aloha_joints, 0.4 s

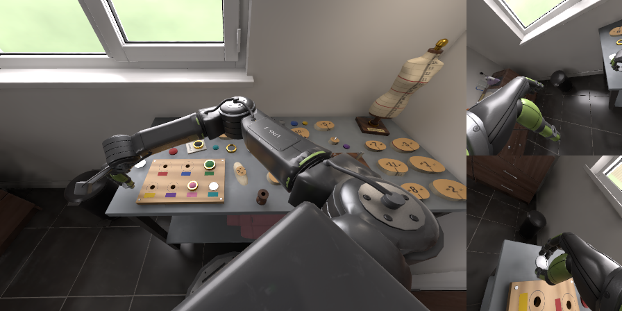R joints 84 9 -94 86 -126 60 -124, 524 100 52, 0 1 -100, 86 51 0, 25, tips 15 27 124, 23 67 125, 6 67 125, -10 43 56, -22 42 51. L joints 114 76 -70 99 88 -98 22, 424 419 361, 0 0 -100, -100 0 0, 96, tips 15 12 123, 21 -106 124, 4 -106 125, -13 -107 122, -28 -104 102. Torso joints 317. Base. Head -35 49. Camera 86 -41 522, 53 -38 -76, -57 -82 0
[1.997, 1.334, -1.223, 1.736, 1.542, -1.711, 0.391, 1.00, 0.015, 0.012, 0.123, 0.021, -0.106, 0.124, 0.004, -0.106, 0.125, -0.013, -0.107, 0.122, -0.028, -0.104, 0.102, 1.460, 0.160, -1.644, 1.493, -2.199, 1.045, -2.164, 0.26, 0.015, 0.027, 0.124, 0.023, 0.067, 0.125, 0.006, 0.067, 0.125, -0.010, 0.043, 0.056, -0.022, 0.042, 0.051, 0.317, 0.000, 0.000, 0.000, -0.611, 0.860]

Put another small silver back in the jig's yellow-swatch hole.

[1.996, 1.335, -1.224, 1.734, 1.542, -1.710, 0.389, 1.00, 0.015, 0.012, 0.123, 0.021, -0.106, 0.124, 0.004, -0.106, 0.125, -0.013, -0.107, 0.122, -0.028, -0.104, 0.102, 1.480, 0.352, -1.653, 1.767, -2.222, 1.094, -2.100, 0.10, 0.016, 0.043, 0.120, 0.022, 0.059, 0.123, 0.006, 0.059, 0.122, -0.010, 0.044, 0.055, -0.021, 0.041, 0.051, 0.317, 0.000, 0.000, 0.000, -0.611, 0.860]
